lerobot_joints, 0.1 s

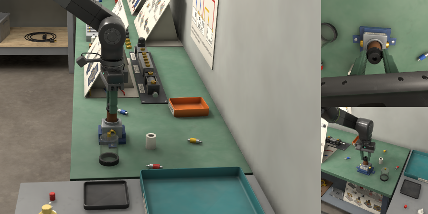R joints 5 35 90 0 55 -11, 528 -106 104, 0 0 -100, -11 99 0, 32. Torso joints 466. Base. Camera 395 -1542 752, 17 90 -41, 98 -17 4
{"j1.pos": 4.9, "j2.pos": 35.3, "j3.pos": 89.7, "j4.pos": -0.1, "j5.pos": 54.9, "j6.pos": -11.3, "grip.pos": 29, "t1.pos": 465.9, "forward.pos": 0.0, "left.pos": 0.0, "turn_left.pos": 0.0}

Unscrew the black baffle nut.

{"j1.pos": 4.8, "j2.pos": 35.4, "j3.pos": 89.6, "j4.pos": -0.1, "j5.pos": 55.0, "j6.pos": -38.7, "grip.pos": 0, "t1.pos": 465.9, "forward.pos": 0.0, "left.pos": 0.0, "turn_left.pos": 0.0}
